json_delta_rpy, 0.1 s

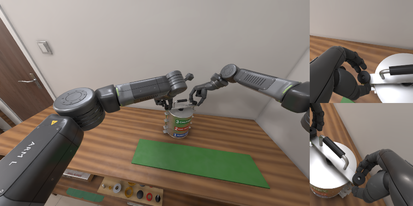R 633 -248 217, -14 20 -97, 83 55 -1, 30, tips 15 24 125, 24 69 125, 6 69 125, -10 41 61, -22 40 55. L 593 -74 218, 13 -21 -97, -83 -56 1, 32, tips 15 -23 125, 24 -69 125, 6 -70 125, -10 -40 65, -21 -39 58. Base. Head -1 29. Camera 119 -4 551, 84 -1 -55, -1 -100 0

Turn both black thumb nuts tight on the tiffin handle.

{"right": {"position": {"x": 0.6, "y": -0.4, "z": 0.5}, "rotation": {"roll": 0.0, "pitch": 0.0, "yaw": 2.3}, "grip": 0.32}, "left": {"position": {"x": -0.1, "y": -0.4, "z": -0.3}, "rotation": {"roll": 0.0, "pitch": -0.1, "yaw": 2.4}, "grip": 0.32, "ring": {"ring_x": 0.1, "ring_y": -0.1, "ring_z": 1.4}}}
